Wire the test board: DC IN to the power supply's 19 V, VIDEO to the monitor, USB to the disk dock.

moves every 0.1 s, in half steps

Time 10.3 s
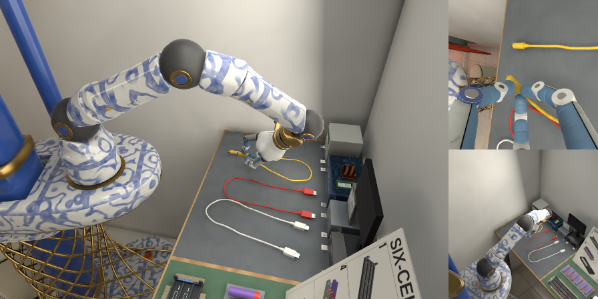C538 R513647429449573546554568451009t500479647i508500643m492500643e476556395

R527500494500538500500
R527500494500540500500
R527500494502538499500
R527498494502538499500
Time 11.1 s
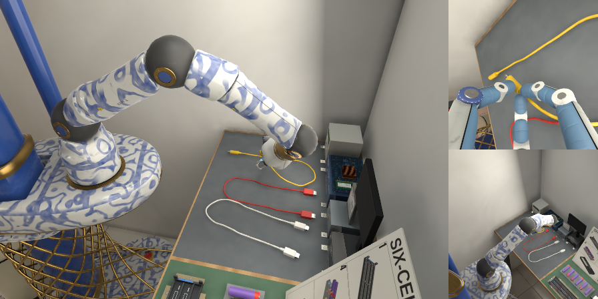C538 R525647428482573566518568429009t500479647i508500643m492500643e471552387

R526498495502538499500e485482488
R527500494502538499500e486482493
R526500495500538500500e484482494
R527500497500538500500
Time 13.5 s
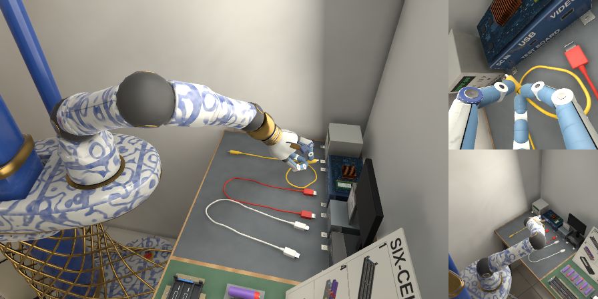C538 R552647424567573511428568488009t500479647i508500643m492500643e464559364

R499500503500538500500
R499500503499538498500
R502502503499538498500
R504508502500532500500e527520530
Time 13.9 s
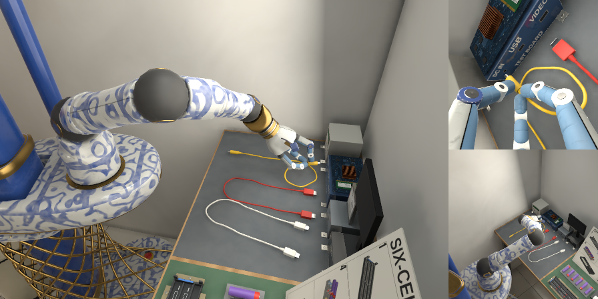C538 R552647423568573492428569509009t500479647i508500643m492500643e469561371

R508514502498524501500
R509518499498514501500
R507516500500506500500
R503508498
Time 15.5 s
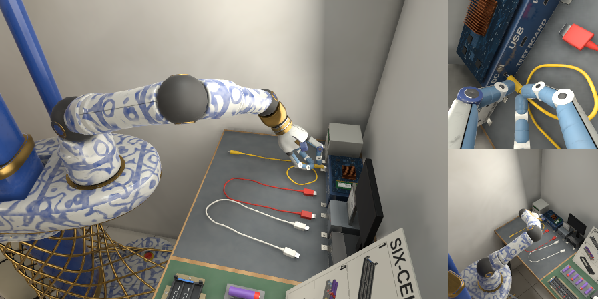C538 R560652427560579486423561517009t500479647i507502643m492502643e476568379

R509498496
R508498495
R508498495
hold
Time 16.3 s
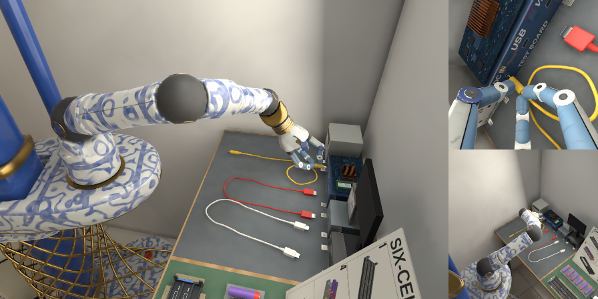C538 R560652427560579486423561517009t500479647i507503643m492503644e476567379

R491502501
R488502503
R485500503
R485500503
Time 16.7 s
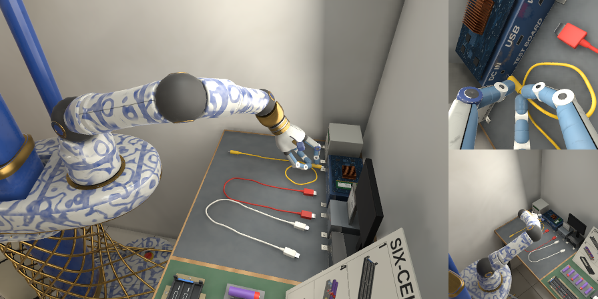C538 R557652427560579486423562517009t500479647i507502643m492502643e476566378

hold
hold
hold
R501494494498502494500
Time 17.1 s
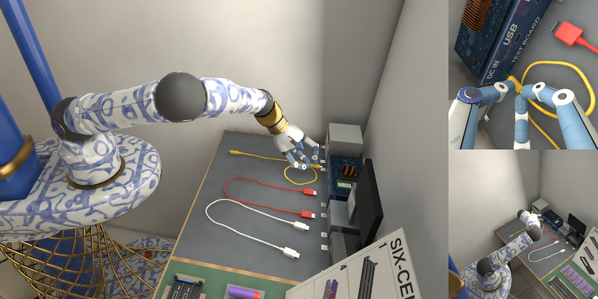C538 R557652428560578486423562517009t500479647i507502643m492502643e475566378

R505488492497502488500
R507492496
R509502499499500496500
R510506501
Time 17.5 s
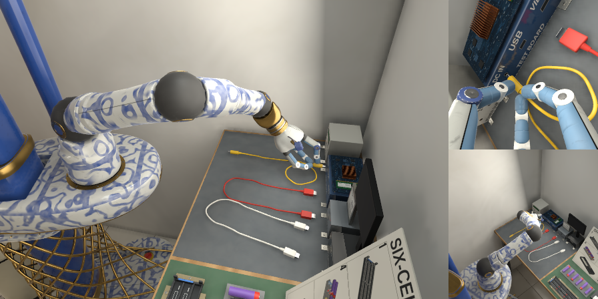C538 R558651427565575485427566517009t500479647i507502643m492502643e475566378

R508504502
R507502500
R506498498
R508496497
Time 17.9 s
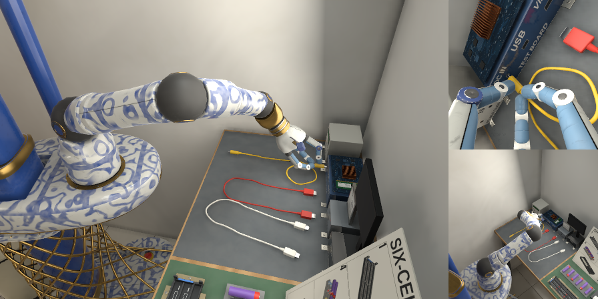C538 R560651427565575485427566517009t500479647i507502643m492502643e476567379

R508496497
hold
hold
hold
R507498496
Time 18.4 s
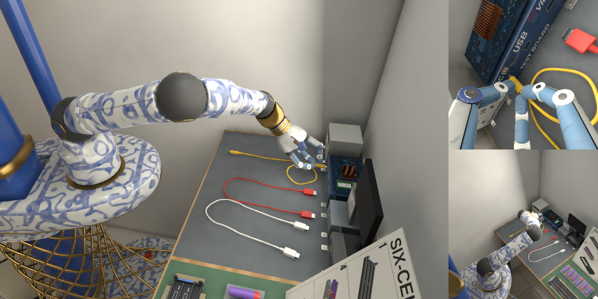C538 R560651427565575485427566517009t500479647i507502643m492502643e476567379

R510498493
R511498495
R513500494
R515500493
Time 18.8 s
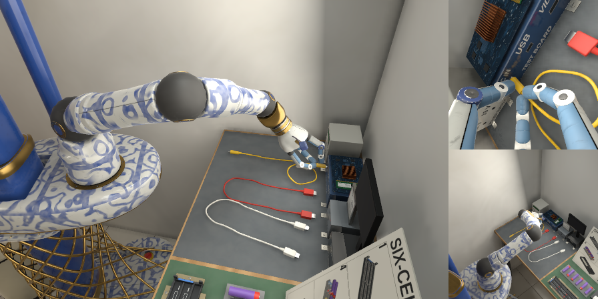C538 R561651426564575485427566517009t500479647i507504643m492504644e476567379

R515498493
R516498495
R517498494
Ri488493492m512493493
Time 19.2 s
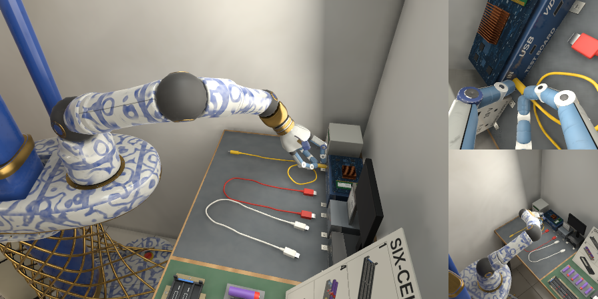C538 R563650426564575485427566517011t500479647i507506644m492506644e476567379

hold
R502502496
R496504498
R492506498
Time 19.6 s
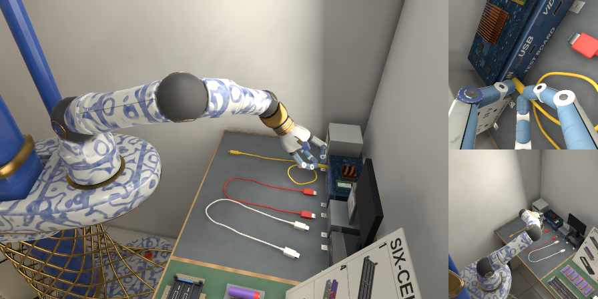C538 R562651426564575485427566517009t500479647i507504643m492504644e476567379

R490506499
R493504500
hold
hold
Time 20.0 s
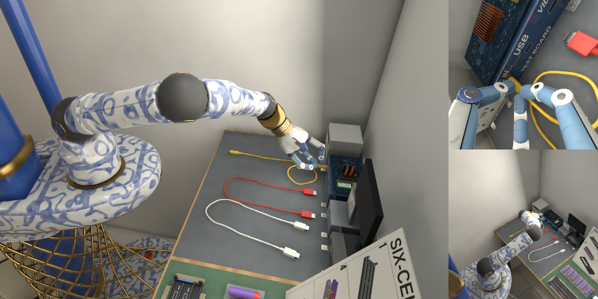C538 R561652426565575485427567517008t500479647i506500642m492500643e476567379

R494498499t500504500i505507504m496507503
R491498501t500502499i503505503m498506502
R485494503t500506498i498502501m504502500
R483486504t500503500i506504502m495505502e493492493
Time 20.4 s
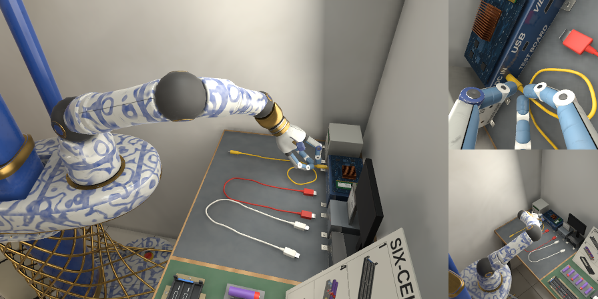C538 R559651426565575485427567517007t500483646i507504645m492504645e475566379

R485472503500496500500t500503501m495503502
R489464502500492500500t500501501
R496466501500482500500m498501501
R499474498500472500500
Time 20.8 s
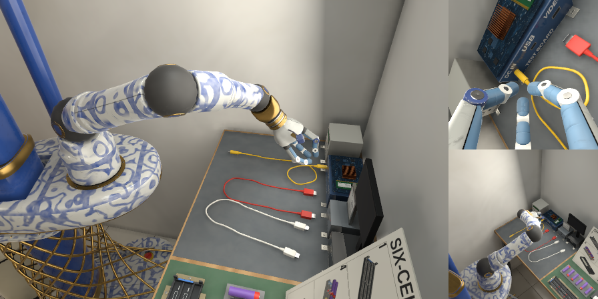C538 R557644427566574491426567510015t500485647i514508646m487508647e472561376

R501486497500466500500
R501496497500464500500
R501500497500462500500
R501500497500462500500e480504465
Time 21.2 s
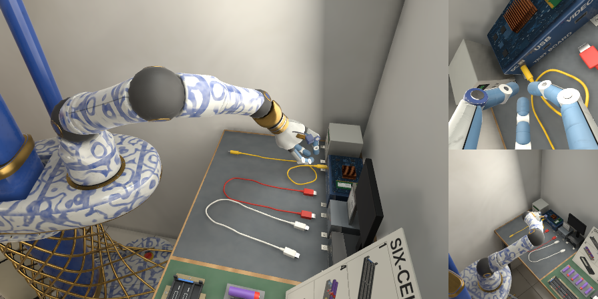C538 R557643427566575509426567489015t500485647i514508647m487507647e467559369

R501498497500462500500
R501500497501462502500
R499500496501462502500
R499500496502460499500
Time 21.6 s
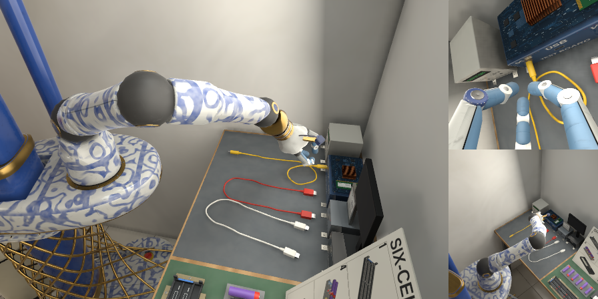C538 R557643427560575527432566469015t500485647i514508647m487507647e464559364

R501498497501462497500
R496500501500462500500
R487502506500462500500
R479502509502460499500
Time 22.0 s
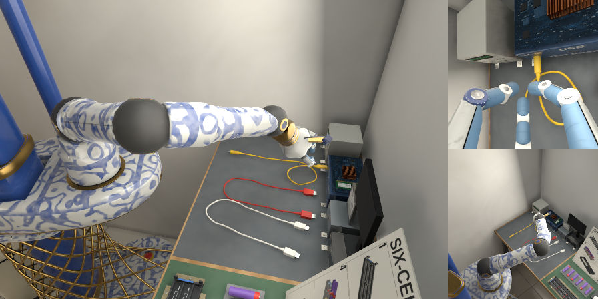C538 R555643428551574543444567451015t500485647i514508647m487507647e462567357

R476502511502460499500
R476504511500460500500
R477504512500460500500
R477502512500462500500
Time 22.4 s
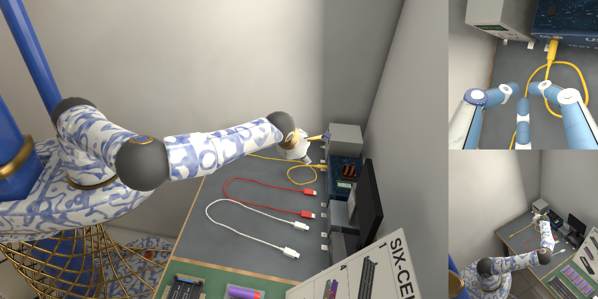C538 R550643431536574557460567437015t500485647i514508647m487507647e461582350

R477502512500462500500
R479502511500462500500
R479504511500462500500
R477502512500462500500
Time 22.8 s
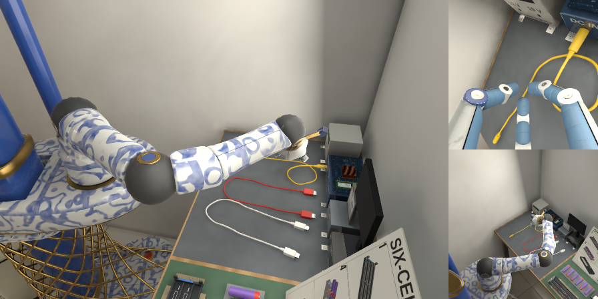C538 R544644434519574565480567429015t500485647i514508647m487507647e463591351

R477502512500462500500
R477502512500462500500
R478502514500460500500
R478502514501462502500
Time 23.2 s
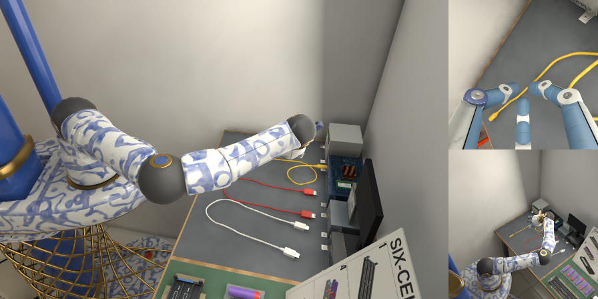C538 R539644436500574568501568426015t500485647i514508647m487507647e467596355

R478500514501462502500
R475502514500462500500
R477502515500462500500
R478502514500462500500
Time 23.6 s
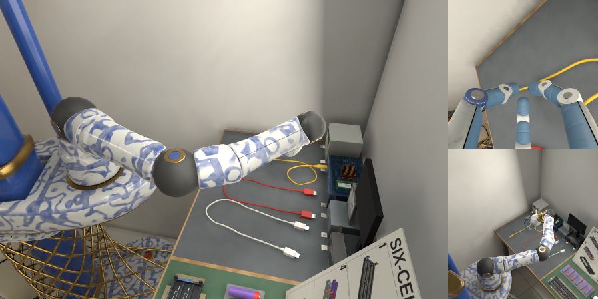C538 R533644439481573565522568430015t500485647i514508647m487507647e472598361

R478502514500462500500
R478500514500462500500
R478500514498462501500
R477502515498462501500
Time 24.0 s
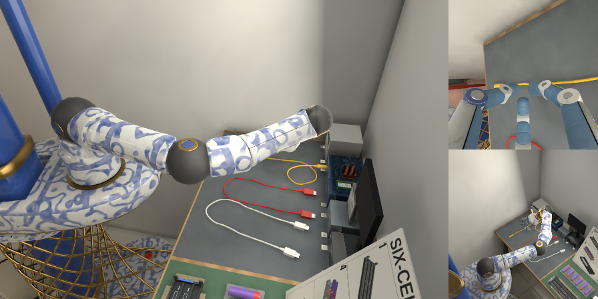C538 R528645442463573557540568439015t500485647i514508647m487507647e477598370

R477502515500462500500
R477502515500462500500
R477502515500462500500
R477500515498462501500
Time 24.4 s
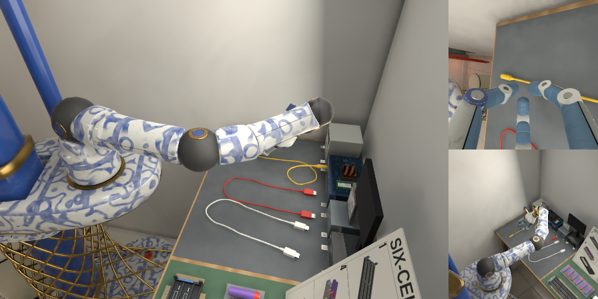C538 R522645445448573545556568453015t500485647i514508647m487507647e482598379

R477500515498462501500
R477502515500462500500
R475504516500462500500
R477506515500464500500
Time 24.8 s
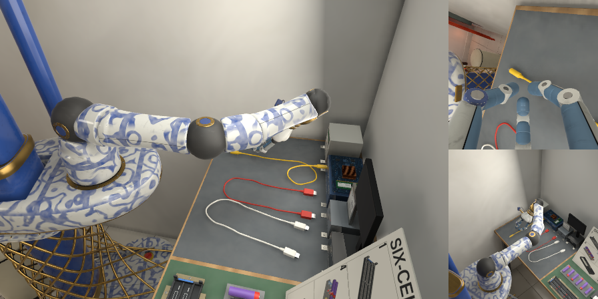C538 R517646448438573528567568470015t500485647i514508647m487507647e485598389

R478512514498468501500e509488539
R483516511498474501500e507484533
R490516507500484500500e504490521
R495512503500492500500e501496509
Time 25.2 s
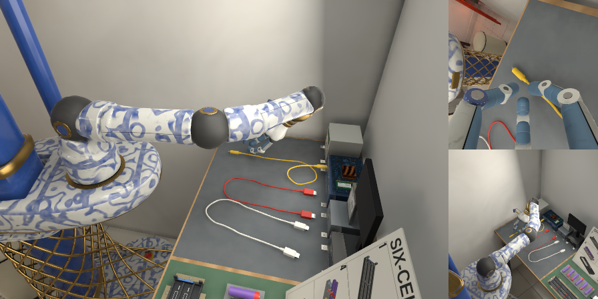C538 R514649449434573518571568482015t500485647i514508647m487507647e486596396

Re502498503
hold
hold
hold
R494506502
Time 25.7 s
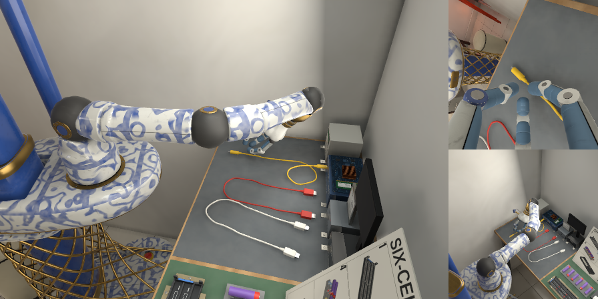C538 R514650449434573517571568482015t500485647i514508647m487507647e486595396

R487512502501498502500
R479520504
R474526507502498499500
R473526506
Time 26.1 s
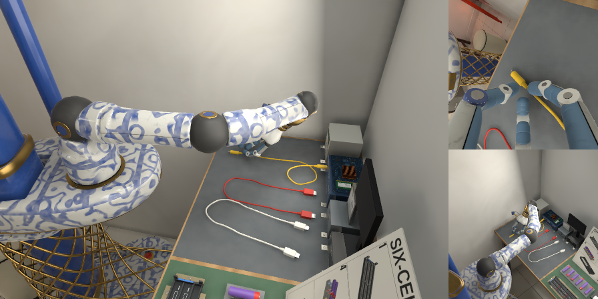C538 R509654450433573517571569483015t500485647i514508647m487507647e486597393

R477522505
R485518503
R489512502
Ri500501501m499502501
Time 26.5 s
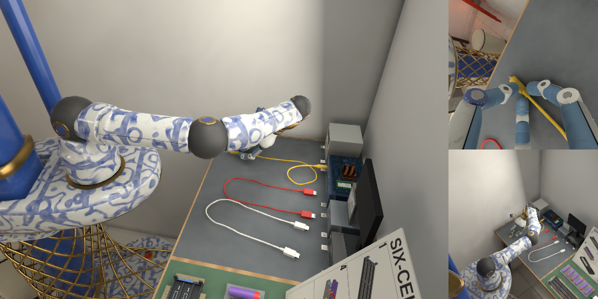C538 R506657451434573517571568484013t500485647i513506645m488505646e485599391

hold
Ri501503502m498504502
Ri501504502m497505502
Rt500494500i490496497m511496496
Ri480491487m520491487
hold
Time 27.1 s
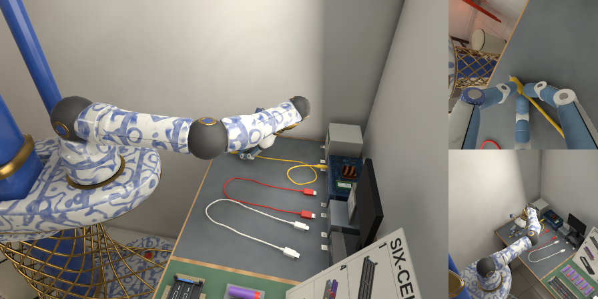C538 R506658451434573517571568484009t500481647i509502645m492502644e485599390

Ri484496490m515495490
Ri486500493m513499493
hold
hold
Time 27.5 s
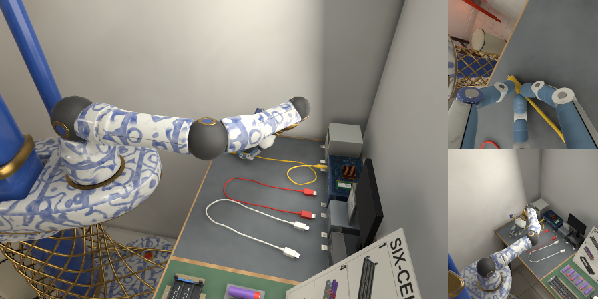C538 R506658451434573517571568484009t500479647i508500643m493499642e485599390

hold
hold
hold
R500480500
R500460500
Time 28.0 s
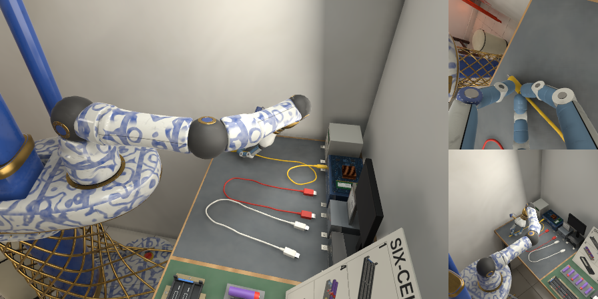C538 R506655451434573517571568483009t500479647i508500643m493500642e485598390

R502452499500504500500
R506456498499510498500
R512474497498520497500
R517490496498530494500
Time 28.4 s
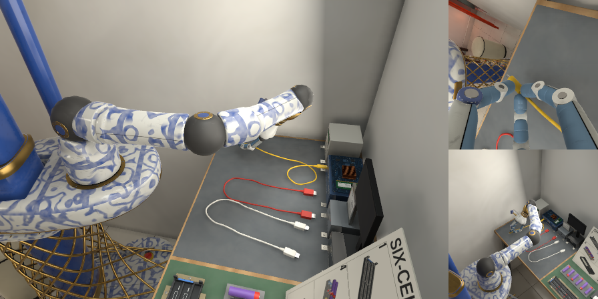C538 R508648451437575523570567475009t500479647i508500643m493500642e484593387

R518498495497534492500
R518500495497536492500
R519500497496536493500
R519500497496536493500
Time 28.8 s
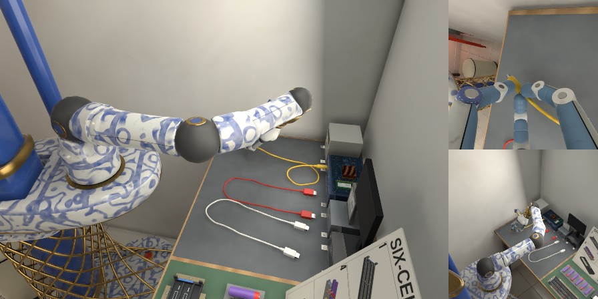C538 R512648451450579536564562455009t500479647i508500643m493500642e481591379

R518500495495538492500
R520498494496538493500
R520498494496536493500
R519500497494536494500
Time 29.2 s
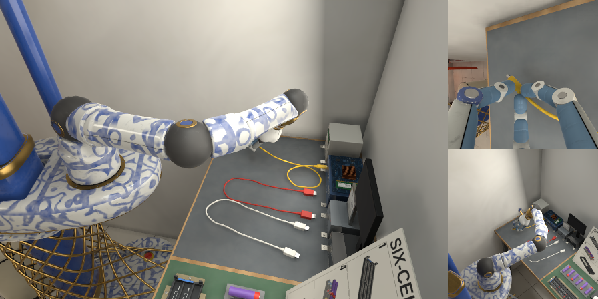C538 R517648450465583544552556436009t500479647i508500643m493500642e478588371

R519500497495536496500
R519500497495536496500
R519500497495536496500
R519498497495536496500
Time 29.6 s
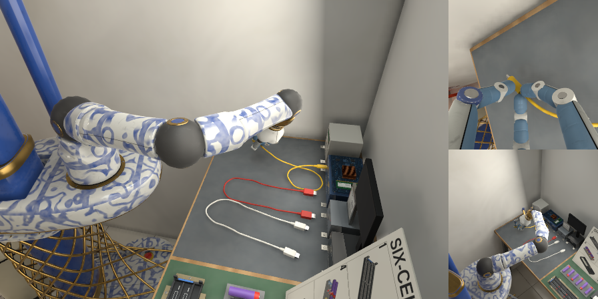C538 R521648450480585548534552422009t500479647i508500643m493500642e475584367

R519500497496536498500
R519500497496536498500
R518498498497536499500
R519498497497536499500
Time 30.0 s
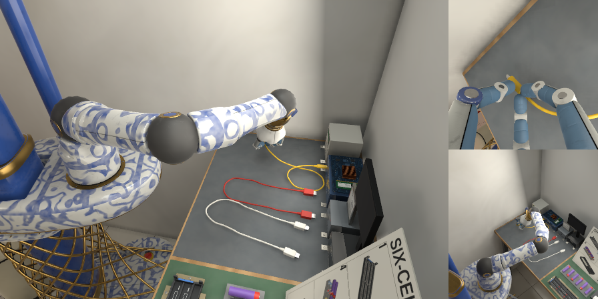C538 R526648449493587550512550414009t500479647i508500643m493500642e472579364

R519500497497536499500
R519500497497536499500
R519500497497536499500
R518498498499536498500
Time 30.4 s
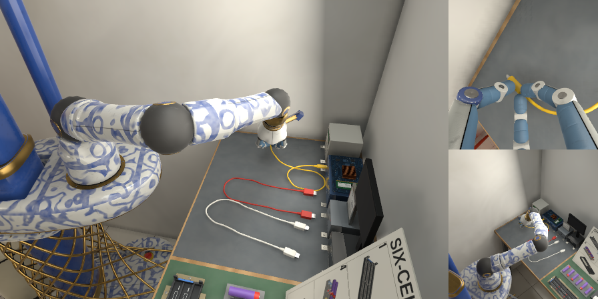C538 R531648448507588548488548413009t500479647i508500643m493500642e470573364

R518498498500536500500
R521500499500536500500
R521500499500536500500
R518500498502536499500
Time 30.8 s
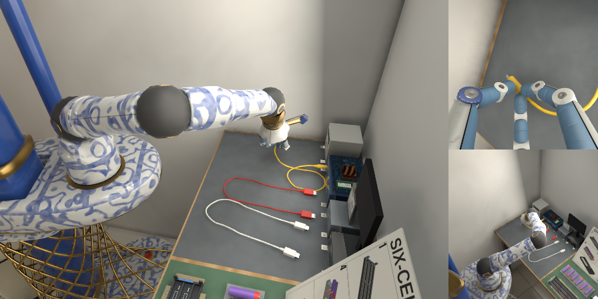C538 R535649448519588544465548420009t500479647i508500643m493500642e469566367

R519498497501536497500
R521498499501536497500
R522500500503536498500
R521500499503538498500
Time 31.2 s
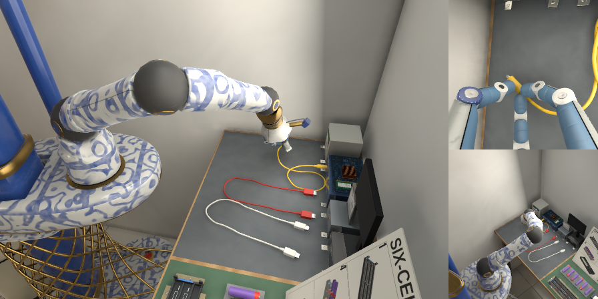C538 R540649448532587539445550433009t500479647i508500643m493500642e469558372

R518498498502536496500
R519498500502536496500e493444566
R519500500504536495500e494446578
R519498500504536495500
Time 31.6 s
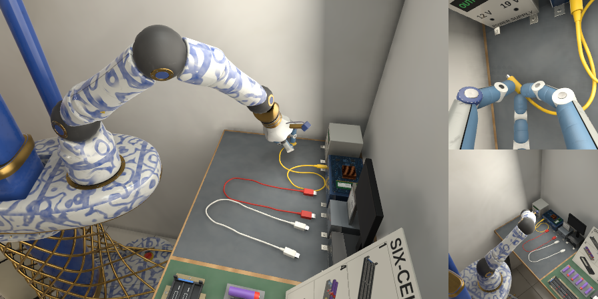C538 R545649447544585531431553451009t500479647i508500643m493500642e468547386

R519498500503538493500
R521500499501538494500
R518498502501534494500
R517500501501532494500
